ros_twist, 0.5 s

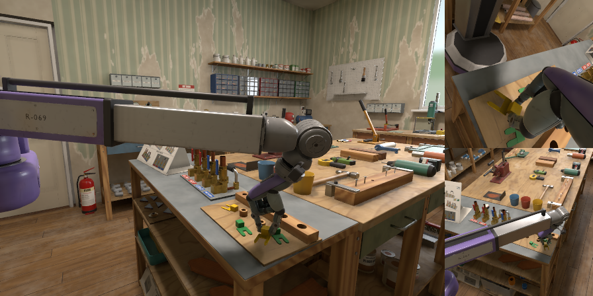R 550 -454 46, 5 -13 -99, -36 92 -14, 0, tips 15 34 122, 16 62 122, 7 32 74, -8 28 68, -17 30 58. Base. Camera 167 -767 323, 62 77 -18, 78 -63 0

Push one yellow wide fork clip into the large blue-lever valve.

twist: {linear: {x: 0.004, y: 0.028, z: 0.007}, angular: {x: 0.01, y: -0.01, z: -0.33}}
gripper: {position: 0.000}
thumb: {thumb_x: 0.000, thumb_y: 0.000, thumb_z: 0.000}
index: {index_x: 0.000, index_y: 0.000, index_z: 0.000}
middle: {middle_x: 0.000, middle_y: 0.000, middle_z: -0.005}
ring: {ring_x: 0.000, ring_y: 0.000, ring_z: -0.005}
little: {little_x: -0.002, little_y: 0.002, little_z: -0.004}
cmd_vel: {linear: {x: 0.000, y: 0.000}, angular: {z: 0.000}}
